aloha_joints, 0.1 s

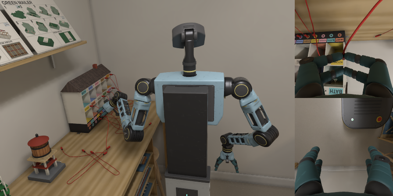R joints -6 32 -44 91 20 -64 -48, 265 -200 657, 0 0 -100, 0 100 0, 112, tips 19 -66 131, 19 66 131, -19 66 131, -19 -66 131. L joints -17 12 46 126 -16 -83 -46, 261 642 1014, 8 79 -60, -99 11 0, 2, tips 19 8 109, 19 -10 109, -19 -5 108, -19 5 108. Torso joints 790. Base. Camera -1065 -129 1681, 89 28 -36, 27 -96 -8
[-0.301, 0.204, 0.804, 2.195, -0.283, -1.443, -0.806, 0.02, 0.019, 0.008, 0.109, 0.019, -0.010, 0.109, -0.019, -0.005, 0.108, -0.019, 0.005, 0.108, -0.113, 0.565, -0.774, 1.584, 0.342, -1.115, -0.842, 1.00, 0.019, -0.066, 0.131, 0.019, 0.066, 0.131, -0.019, 0.066, 0.131, -0.019, -0.066, 0.131, 0.790, 0.000, 0.000, 0.000]

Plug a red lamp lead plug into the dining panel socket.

[-0.220, 0.161, 0.637, 2.037, -0.516, -1.390, -0.617, 0.00, 0.019, 0.001, 0.104, 0.019, 0.001, 0.100, -0.019, 0.003, 0.101, -0.019, -0.003, 0.101, -0.113, 0.565, -0.774, 1.583, 0.343, -1.114, -0.843, 1.00, 0.019, -0.066, 0.131, 0.019, 0.066, 0.131, -0.019, 0.066, 0.131, -0.019, -0.066, 0.131, 0.790, 0.000, 0.000, 0.000]
